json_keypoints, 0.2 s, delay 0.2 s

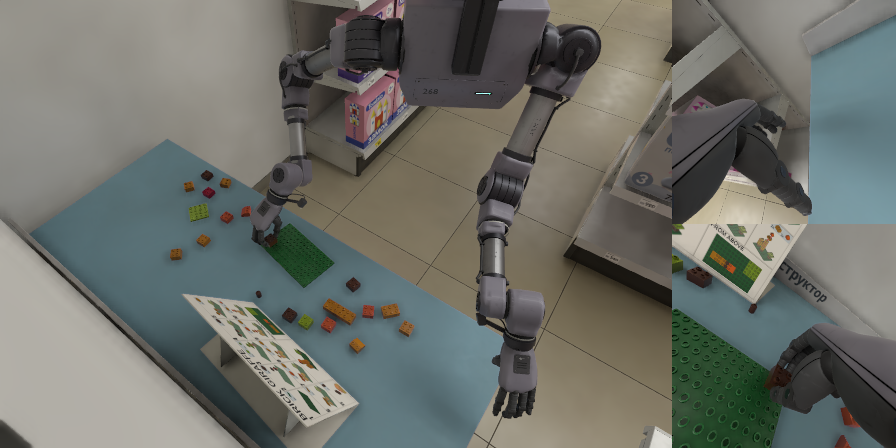R 214 -506 49, 3 -2 -100, 77 -64 3, 26, tips 15 27 124, 22 67 125, 5 67 125, -12 43 56, -28 40 51. L 621 139 103, 0 0 -100, -100 0 0, 96, tips 15 12 123, 26 -105 124, 5 -106 125, -16 -106 122, -40 -102 103. Base. Camera 963 -163 1121, -61 -10 -79, -12 99 -4
{"right": {"points": [211.3, -503.4, 169.1, 197.0, -491.3, 48.4, 232.0, -520.4, 50.0], "thumb": [15.0, 26.8, 124.0], "index": [22.3, 67.3, 125.2], "middle": [5.0, 67.3, 125.0], "ring": [-11.8, 43.0, 55.7], "little": [-27.7, 39.8, 51.0]}, "left": {"points": [620.7, 139.3, 222.8, 562.6, 139.2, 102.9, 678.6, 139.2, 102.7], "thumb": [15.0, 12.0, 123.1], "index": [25.9, -105.4, 124.4], "middle": [5.0, -106.2, 125.3], "ring": [-16.1, -106.3, 121.7], "little": [-39.7, -102.0, 103.2]}, "base": [0.0, 0.0, 0.000]}

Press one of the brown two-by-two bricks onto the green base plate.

{"right": {"points": [205.8, -500.8, 157.1, 196.3, -493.3, 36.8, 219.4, -512.7, 37.6], "thumb": [18.2, 56.8, 113.0], "index": [21.3, 50.4, 120.1], "middle": [5.0, 51.4, 118.9], "ring": [-11.6, 43.1, 55.7], "little": [-27.3, 39.2, 51.5]}, "left": {"points": [621.1, 139.5, 223.1, 563.1, 139.5, 103.1, 679.1, 139.5, 103.1]}}
